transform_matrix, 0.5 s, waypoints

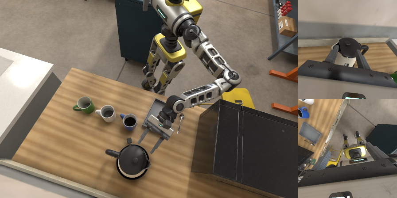R 276 34 487, 0 0 -100, 0 -100 0, 110. L 516 594 276, 80 39 -46, 43 -90 -1, 53. Camera 598 642 912, -27 -33 -90, -88 47 9
right matrix: 1.000 0.000 0.001 0.276 0.000 -1.000 0.003 0.034 0.001 -0.003 -1.000 0.487; gripper: 0.110
left matrix: 0.415 0.428 0.803 0.516 0.187 -0.904 0.385 0.594 0.890 -0.010 -0.455 0.276; gripper: 0.053

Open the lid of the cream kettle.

right matrix: 1.000 0.000 0.000 0.277 0.000 -1.000 0.002 0.034 0.000 -0.002 -1.000 0.487
left matrix: 0.415 0.429 0.802 0.580 0.187 -0.903 0.386 0.623 0.890 -0.010 -0.455 0.243
